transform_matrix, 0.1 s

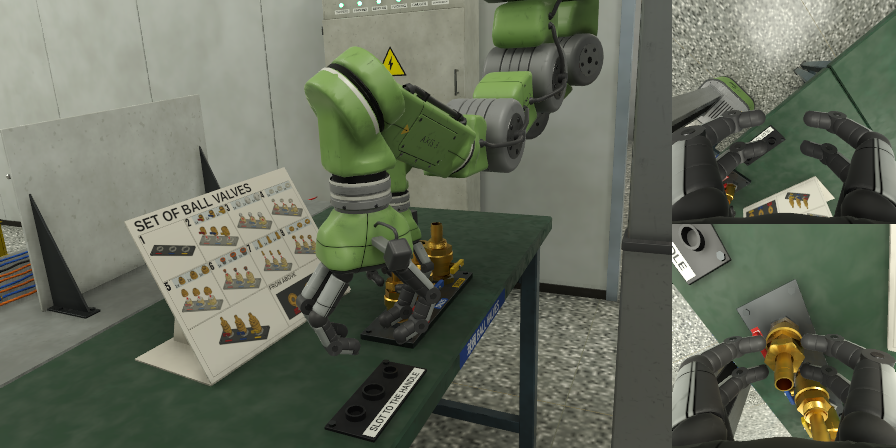R 300 203 83, 0 0 -100, 92 -39 0, 34, tips 18 -25 130, 18 25 131, -18 25 131, -18 -25 130. L 134 642 220, 0 0 -100, 67 74 0, 37, tips 19 27 130, 18 -26 131, -18 -26 130, -18 26 131. Base. Camera -140 1168 532, 48 -83 -29, -87 -48 -8
right matrix: 0.394 0.919 -0.001 0.300 0.919 -0.394 -0.004 0.203 -0.004 0.001 -1.000 0.083; gripper: 0.034; thumb: 0.018 -0.025 0.130; index: 0.018 0.025 0.131; middle: -0.018 0.025 0.131; ring: -0.018 -0.025 0.130
left matrix: -0.741 0.671 0.000 0.134 0.671 0.741 -0.005 0.642 -0.003 -0.003 -1.000 0.220; gripper: 0.037; thumb: 0.019 0.027 0.130; index: 0.018 -0.026 0.131; middle: -0.018 -0.026 0.130; ring: -0.018 0.026 0.131
base: 0.000 0.000 0.000

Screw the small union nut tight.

right matrix: 0.378 0.926 0.000 0.301 0.926 -0.378 -0.003 0.202 -0.003 0.001 -1.000 0.083; middle: -0.018 0.026 0.131
left thumb: 0.019 0.026 0.130; index: 0.018 -0.027 0.131
